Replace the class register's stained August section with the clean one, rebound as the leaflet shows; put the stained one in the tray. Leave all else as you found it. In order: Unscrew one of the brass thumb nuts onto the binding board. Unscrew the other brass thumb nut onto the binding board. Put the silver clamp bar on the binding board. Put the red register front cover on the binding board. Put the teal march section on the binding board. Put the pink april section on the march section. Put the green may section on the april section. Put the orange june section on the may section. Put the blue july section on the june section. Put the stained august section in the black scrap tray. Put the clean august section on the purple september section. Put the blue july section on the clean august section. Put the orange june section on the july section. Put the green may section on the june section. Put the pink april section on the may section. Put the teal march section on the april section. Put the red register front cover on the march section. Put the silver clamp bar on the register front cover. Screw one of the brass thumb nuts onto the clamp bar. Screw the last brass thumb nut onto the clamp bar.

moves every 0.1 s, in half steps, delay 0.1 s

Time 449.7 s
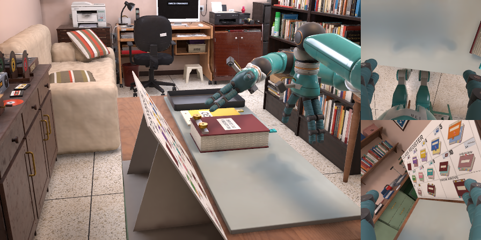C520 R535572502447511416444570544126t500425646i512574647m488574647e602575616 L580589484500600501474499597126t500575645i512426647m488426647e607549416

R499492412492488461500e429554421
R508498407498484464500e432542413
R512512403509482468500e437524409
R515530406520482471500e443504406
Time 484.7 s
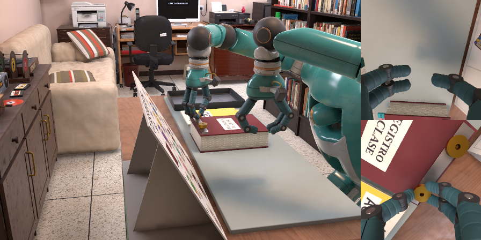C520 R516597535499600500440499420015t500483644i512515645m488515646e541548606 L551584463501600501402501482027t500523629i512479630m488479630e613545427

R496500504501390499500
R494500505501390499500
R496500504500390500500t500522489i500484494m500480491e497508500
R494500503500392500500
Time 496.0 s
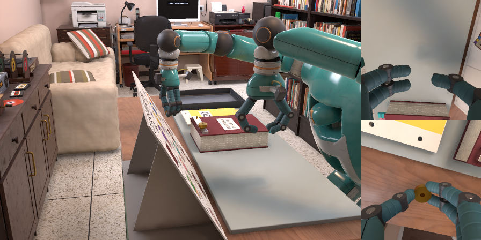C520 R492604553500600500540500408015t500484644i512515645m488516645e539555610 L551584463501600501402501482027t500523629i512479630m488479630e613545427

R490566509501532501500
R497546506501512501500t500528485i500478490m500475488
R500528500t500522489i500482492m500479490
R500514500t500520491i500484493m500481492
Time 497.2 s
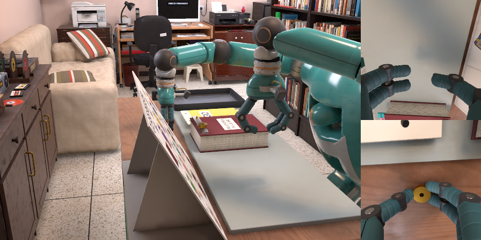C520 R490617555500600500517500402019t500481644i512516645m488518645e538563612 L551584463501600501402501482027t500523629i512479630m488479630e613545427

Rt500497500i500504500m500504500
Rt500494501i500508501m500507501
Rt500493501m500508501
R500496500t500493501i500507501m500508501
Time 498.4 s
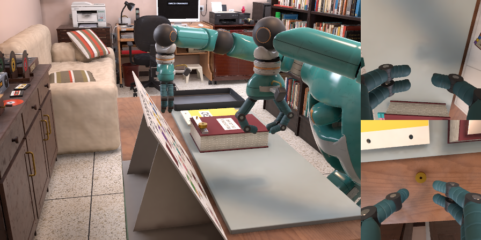C520 R490598555500600500515500401036t500473646i512526647m488526646e540553609 L551584463501600501402501482027t500523629i512479630m488479630e613545427

R526480463500590500500
R529490460500598500500
R530494459500600500500
R529494458500602500500e507486481
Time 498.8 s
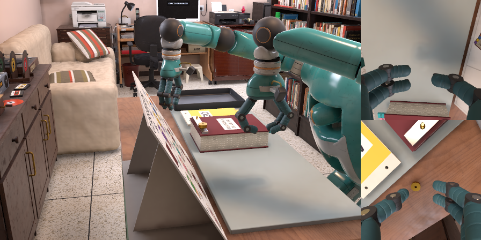C520 R496593546500600500445500416036t500473646i512526647m488526646e541550605 L551584463501600501402501482027t500523629i512479630m488479630e613545427

R528494459499602501500e505482479
R529494458499602501500e504486475
R530494459500602500500e507490478
R530494459500602500500e507488475
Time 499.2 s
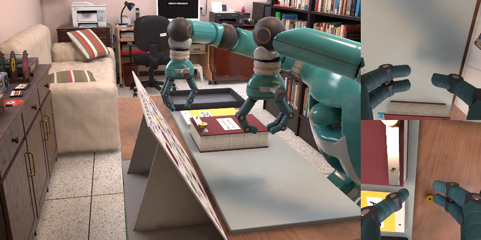C520 R503591537500600500402500478036t500473646i512526647m488526646e542547600 L551585463501600501402501482027t500523629i512479630m488479630e613545427

R528494459500602500500e508490474
R528494459499600501500e508488474
R529494460499600501500e508486474
R530492459500602500500e511486471
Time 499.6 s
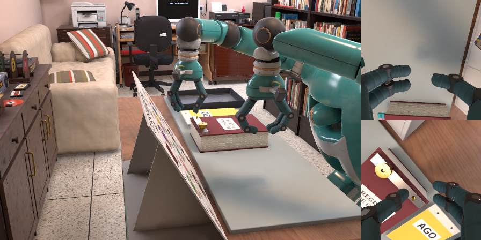C520 R508590529500600500410500543036t500473646i512526647m488526646e543545594 L551585463501600501402501482027t500523629i512479630m488479630e613546427

R530494459500602500500e512488468
R528494459499600501500e512486468
R526498463499592501500e511488474
R523502469500580500500e511492477
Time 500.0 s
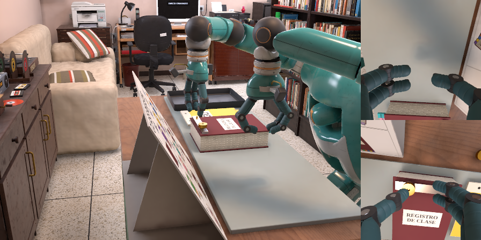C520 R515589520500600500465500594036t500473646i512526647m488526646e546541587 L551584463501600501402501482027t500523629i512479630m488479630e613545427

R517510477500558500500
R509514486500536500500
R503510494
R501504499500504500500
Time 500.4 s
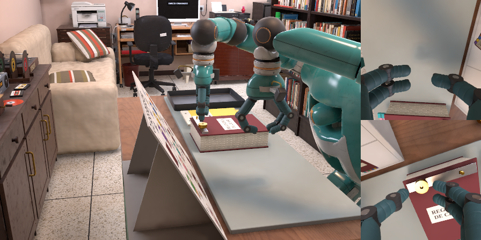C520 R519591515500600501511499599036t500473646i512526647m488526646e547541583 L551584463501600501402501482027t500523629i512479630m488479630e613545427

hold
hold
R499502501500490500500t500502500i500499500
R500506500499480499500t500507498i500495499m500496499
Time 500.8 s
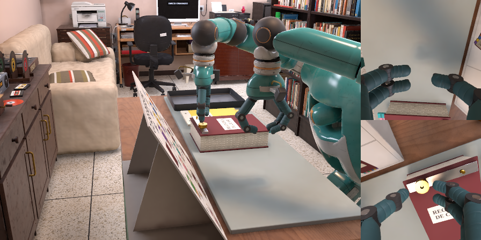C520 R519591515500600501510499599036t500473646i512526647m488526646e547541583 L551584463501600501402501482027t500523629i512479630m488479630e613545427

R501510501499472499500t500502500i500498500m500498500
R501512501500466500500
R503516500500470500500
R501520499500478500500
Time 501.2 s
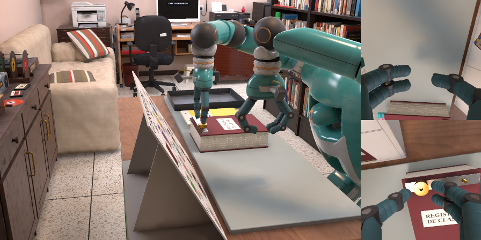C520 R519593515500600500489500599031t500476646i512524647m488524646e546543584 L551584463501600501402501482027t500523629i512479630m488479630e613545427

R500522500500488500500t500499500
R500520500
R500512500
hold
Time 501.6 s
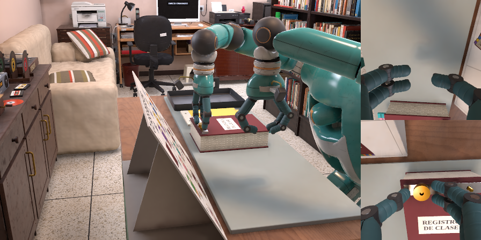C520 R519598515500600500481500598032t500475646i512524647m488524646e545545585 L551584463501600501402501482027t500523629i512479630m488479630e613545427

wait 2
Rt500505500i500495500m500496500
hold
Rt500505500i500495500m500496500
Rt500505500i500495500m500496500
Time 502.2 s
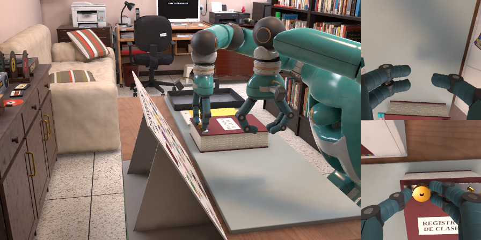C520 R519598515500600500481500598024t500479646i512520647m488521646e545545585 L551584463501600501402501482027t500523629i512479630m488479630e613545427

Rt500501500m500496500
Rt500502499i500499500m500501500
Rt500512495i500492497m500493497
Rt500523489i500484493m500485494
Rt500529485i500479490m500479491
Rt500529485i500478490m500479491
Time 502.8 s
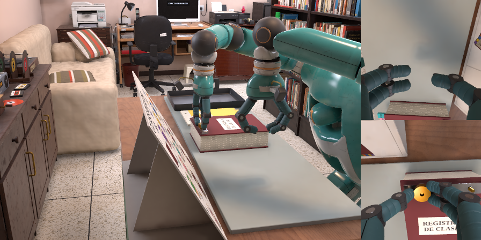C520 R519598515500600500481500598018t500482645i512516646m488518646e545545585 L551584463501600501402501482027t500523629i512479630m488479630e613545427

R501500501500494500500t500529484i500478490m500478490
R501498501500482500500i500479491
R503498503500462500500t500528485i500482492m500478491e500496500
R504498502500440500500t500527486i500484493
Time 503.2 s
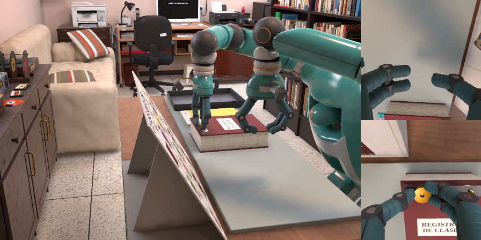C520 R519598515500600500476500597014t500484644i512512645m488517645e545546585 L551584463501600501402501482027t500523629i512479630m488479630e613545427

R504498504500420500500
R504500504501402499500t500526487i500485494m500479492
R503500506501394499500t500525488i500486494m500480492e498504504
R504498507500392500500
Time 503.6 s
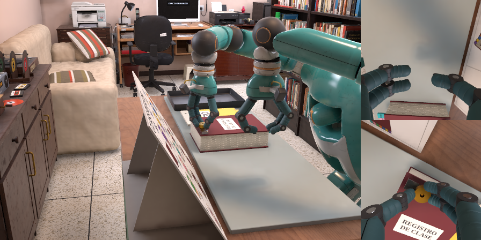C520 R519598514500600500427500568014t500484644i512512645m488517645e544547585 L551584463501600501402501482027t500523629i512479630m488479630e613545427

R502500509500392500500t500524488
R500500508501392499500
R498500510501392499500
R497500508500392500500t500523489i500487494m500481492e497504506
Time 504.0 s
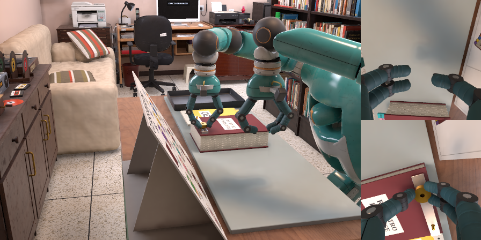C520 R520598515500600500400500505014t500484644i512513645m488518646e544549585 L551584463501600501402501482027t500523629i512479630m488479630e613545427

R495500510500392500500
R494500508501392501500
R493500507503392500500t500522489
R491500505501394499500e500504500
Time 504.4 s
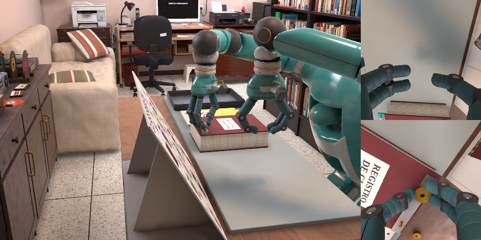C520 R520598515500600500435500424015t500484644i512513645m488518646e543551586 L551584463501600501402501482027t500523629i512479630m488479630e613545427

R491500505500394500500
R490500504500392500500
R489500502500392500500t500524488m500480492
R490500501500392500500e500502497
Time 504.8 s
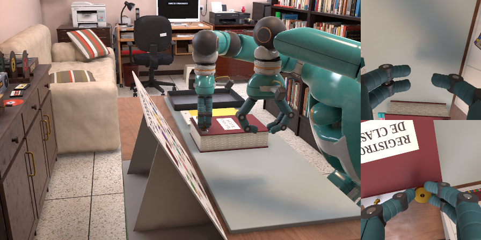C520 R520598516500600500510500401015t500484644i512513645m488518646e543552586 L551584463501600501402501482027t500523629i512479630m488479630e613545427

R490500498501392501500
R492500497501392501500
R492500497500392500500
R493500495499392499500
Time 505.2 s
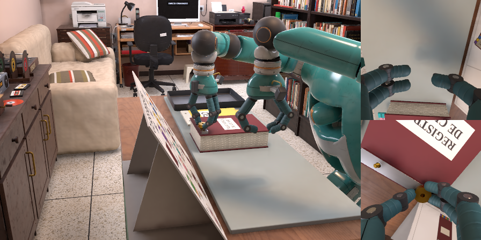C520 R519598516500600501579500439015t500484644i512513645m488518646e543553585 L551584463501600501402501482027t500523629i512479630m488479630e613545427

R495500494499394501500t500522489e502500496 Le499500501
R497500494499392501500e500496494
R499498493500392500500
R500500494500392500500
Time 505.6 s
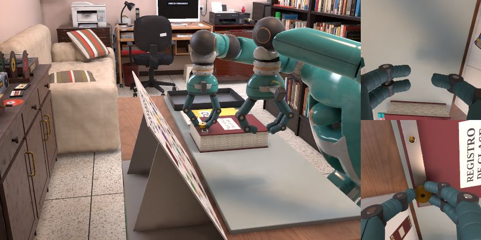C520 R518598516500600500599500515014t500484644i512513645m488518646e542554585 L551584463501600501402501482027t500523629i512479630m488479630e613545427

R502500493500392500500
R503500494500392500500e500500497
R504500496500414500500
R503498497500458500500
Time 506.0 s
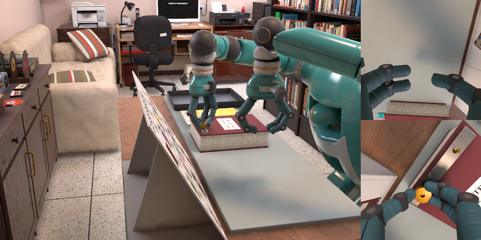C520 R518598515500600501558500581014t500484644i512513645m488518646e542555584 L551584463501600501402501482027t500523629i512479630m488479630e613545427

R504500499500488500500
hold
hold
R504500499500504500500t500512495i500493497m500489496
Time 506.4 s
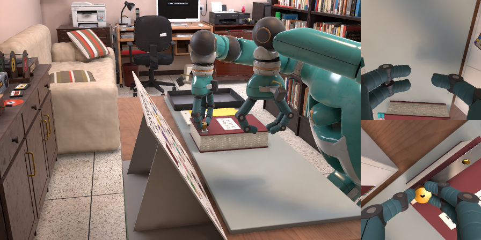C520 R518598515500600501542500591014t500484644i512513645m488518646e543555584 L551584463501600501402501482027t500523629i512479630m488479630e613545427

R504500499500514500500t500499500i500500501m500499500
R503500500500544500500t500499500i500502500m500501500
R501500499499578501500t500498500i500503500m500503500
R501500499499600501500t500497500i500504500m500504500e498496504
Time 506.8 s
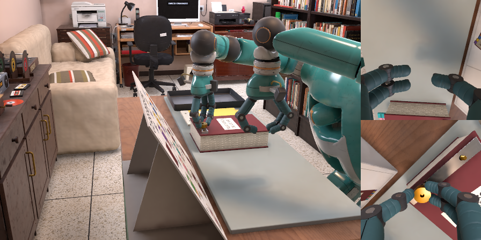C520 R518597515500600501556500583018t500482645i512514646m488519646e542555584 L551584463501600501402501482027t500523629i512479630m488479630e613545427

R501500499500608500500i500503500
R500498500500610500500i500503500e500494500
R500500500499610501500m500499500
R500500503499610501500e500490506 Le500500500
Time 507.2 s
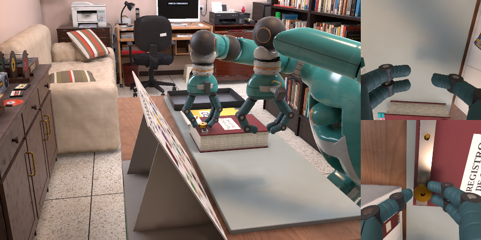C520 R518598515500600501598500519025t500479645i512518646m488523646e543555584 L551584463501600501402501482027t500523629i512479630m488479630e613545427

R500500503500612500500
R500498503500612500500i500499500
R501500501500610500500i500498499
R501500501500610500500e501492501
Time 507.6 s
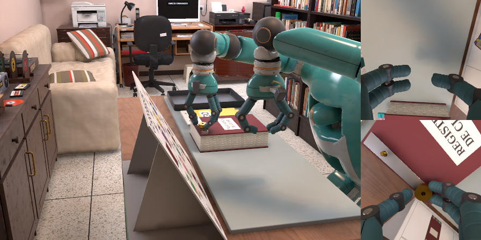C520 R518597516500600500580500440025t500479645i512520646m488522646e543554585 L551584463501600501402501482027t500523629i512479630m488479630e613545427

R501500501500610500500
R500500500499610501500
R500500500499610501500i500498500e501490504
R500500500500610500500
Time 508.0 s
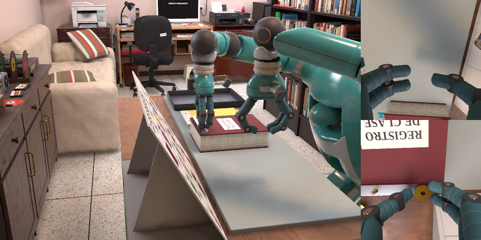C520 R519597516500600500509500400025t500479645i512519645m488521646e543553586 L551584463501600501402501482027t500523629i512479630m488479630e613545427

R501500501500610500500
R503500500500610500500i500498499e501490499
R501500499500610500500i500498499
R499500499500612500500
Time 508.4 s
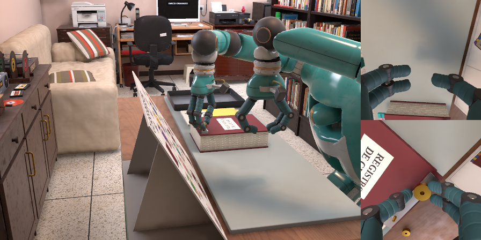C520 R519598516500600500433500426024t500479645i512518645m488521646e543550586 L551584463501600501402501482027t500523629i512479630m488479630e613545427

R500500500500612500500e504488502
R501498499501610501500i500498500
R501500499501610501500
R500500497499610501500
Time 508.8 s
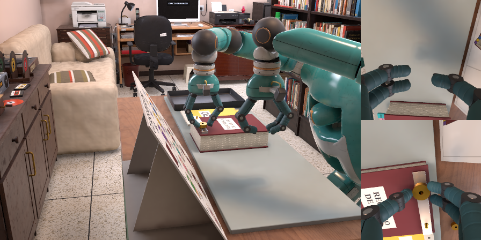C520 R519597516500600500400500501024t500479645i512518645m488521646e544548586 L551585463501600501402501482027t500523629i512479630m488479630e613545427

R499500499499610501500i500499500e504486499
R499500499500610500500
R499500499500610500500i500501500
R499500499499610501500
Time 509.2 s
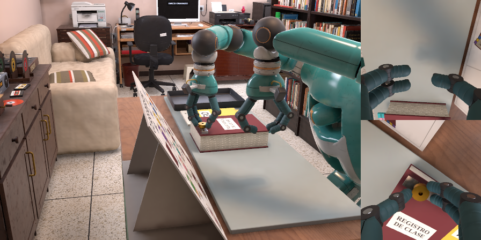C520 R519597515500600501426499567024t500478645i512517645m488521646e545546585 L551584463501600501402501482027t500523629i512479630m488479630e613545427

R499500499499602501500e504486499
R499500499500564500500i500503501
Rt500499500i500504501m500501500
R500500500500504500500t500498500i500504501
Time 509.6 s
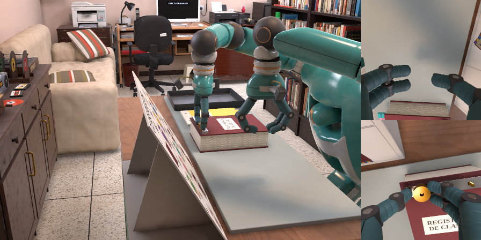C520 R519597515500600500496500600024t500478645i512518645m488521646e545544585 L551584463501600501402501482027t500523629i512479630m488479630e613545427

Ri500503501
hold
Rt500503500i500497500m500497500
Ri500495500m500496500
R499502501500498500500t500504500
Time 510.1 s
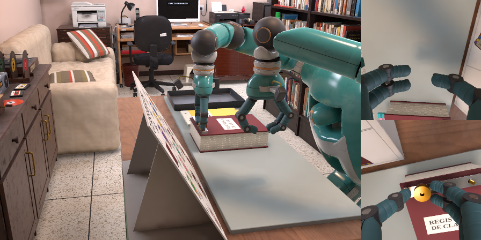C520 R519597515500600500497500600028t500477645i512522647m488522646e545544585 L551584463501600501402501482027t500523629i512479630m488479630e613545427

R500502503500488500500t500504500i500496500m500496500
R501500501500474500500t500499500i500499500m500501500
R500500500500452500500t500510497i500493498m500493498
R500500500500430500500t500517493i500488495m500488496
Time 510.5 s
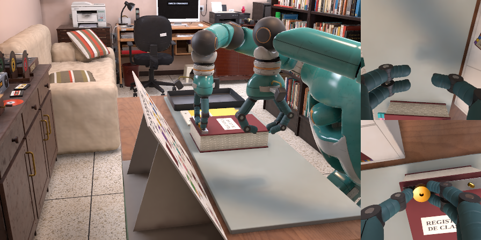C520 R519598515500600500488500599020t500480645i512517646m488518646e545545585 L551584463501600501402501482027t500523629i512479630m488479630e613545427

R501500501500410500500i500488495
R503500503501398499500t500518492i500487495m500486495e499504501
R503500503501392499500t500520490i500486494m500484494
R501500504500390500500t500523489i500485494m500483493
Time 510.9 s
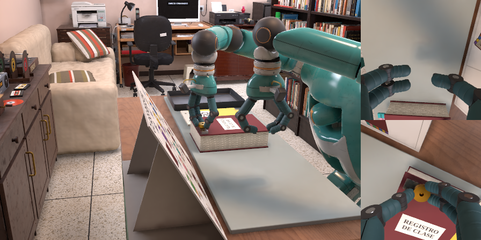C520 R519598515500600500431500572016t500482645i512514645m488517646e544547585 L551584463501600501402501482027t500523629i512479630m488479630e613545427

R501500504500388500500t500524487i500483492m500481492
R500500506501390499500t500526486i500481491m500480491e499504501
R500500506501390499500t500527486i500480491m500479491
R498498507500390500500t500527485
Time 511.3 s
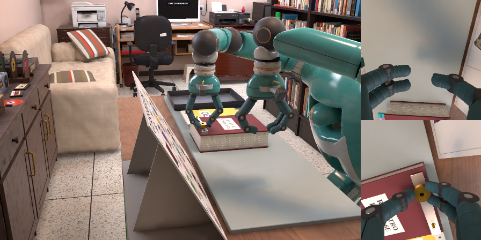C520 R520598515500600500400500497015t500483644i512514645m488516645e544549586 L551584463501600501402501482027t500523629i512479630m488479630e613545427

R497498506500390500500m500478490
R497500506501390499500e499508501
R495498507501390499500
R494498505500390500500
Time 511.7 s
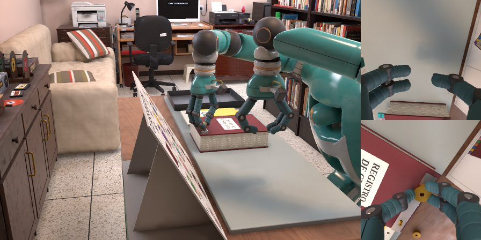C520 R520598516500600500435500424015t500484644i512514645m488516645e543551586 L551584463501600501402501482027t500523629i512479630m488479630e613545427

R494498505500390500500i500479490e499502501
R493498504500390500500e500500500
R494500503503392500500e500504494
R494498503501392501500
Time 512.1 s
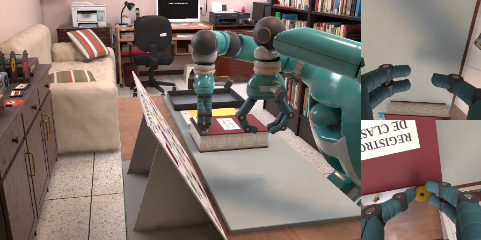C520 R519598516500600499513499401015t500484644i512514645m488516645e543552586 L551584463501600501402501482027t500523629i512479630m488479630e613545427

R493498501500390500500
R494498500500390500500e500502494
R494498500501390501500
R496498498501390501500
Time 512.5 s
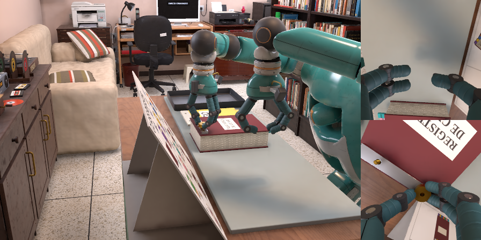C520 R519598516500600500582500443014t500484644i512514645m488517645e542554586 L551584463501600501402501482027t500523629i512479630m488479630e613545427

R496498498500390500500
R496498498500390500500e502502496
R499498499500390500500
R499498499500390500500
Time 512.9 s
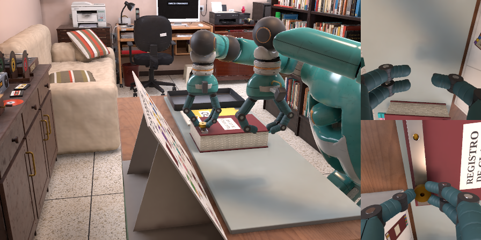C520 R518598516500600500597500522014t500484644i512514645m488517645e542555585 L551584463501600501402501482027t500523629i512479630m488479630e613545427

R500498497500390500500e501498499
R501498499500398500500t500527485i500478490m500477489
R500498500499436501500
R500498500499476501500t500525487i500480491m500479491
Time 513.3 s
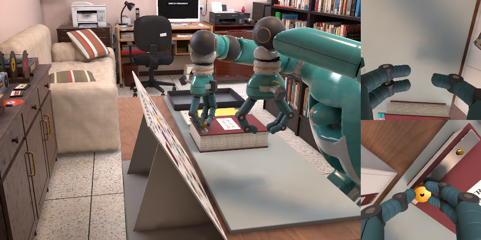C520 R519597515500600500551499586014t500484644i512514645m488516645e542555584 L551584463501600501402501482027t500523629i512479630m488479630e613545427

Rt500520491i500485494m500483493
Rt500518491i500486494m500484493
hold
Rt500519491
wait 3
R500498500500504500500t500510496i500493497m500491497
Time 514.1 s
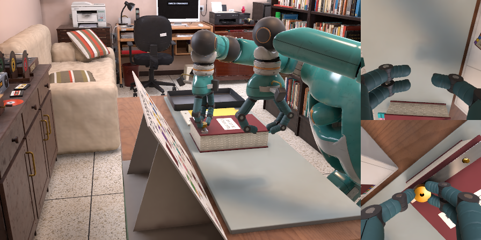C520 R519597515500600500542500591015t500483644i512514645m488517645e542556584 L551584463501600501402501482027t500523629i512479630m488479630e613545427

R500498500500516500500t500499500i500499500m500499500
R500498500500546500500t500499500i500501500m500501500
R499498501500578500500t500498500i500503500m500502500
R499500501500598500500t500498500i500503500m500502500e500492500
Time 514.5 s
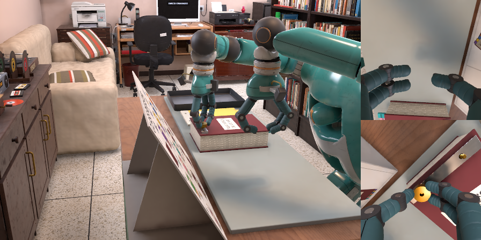C520 R518597515500600500557500582019t500481644i512515646m488518646e542556584 L551584463501600501402501482027t500523629i512479630m488479630e613545427

R499500501500606500500
R500500500500610500500i500501500
R499500501500612500500m500500499e500494503
R500500503501610501500m500500499
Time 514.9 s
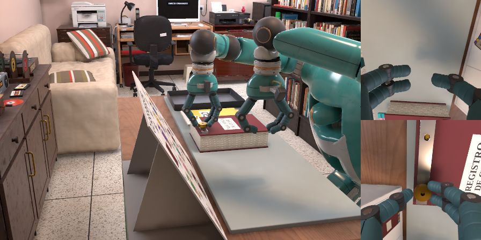C520 R518597516500600500598500519023t500479644i512518646m488521646e542555585 L551584463501600501402501482027t500523629i512479630m488479630e613545427

R501500501500610503500
R500502500499610501500i500499499m500499500e501494504 Le500502500
R500500503500610500500
R500498503500610500500
